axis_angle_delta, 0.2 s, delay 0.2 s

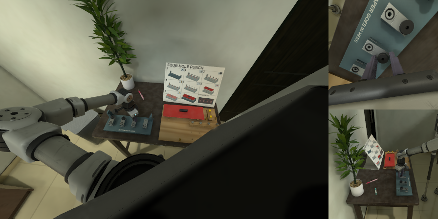R 693 -43 59, 0 0 -100, 97 23 0, 31. Camera 235 -35 702, 53 -28 -80, -47 -88 0

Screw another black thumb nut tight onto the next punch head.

position: 0.0 0.0 0.0; rotation: 0.00 0.00 1.00 57.8
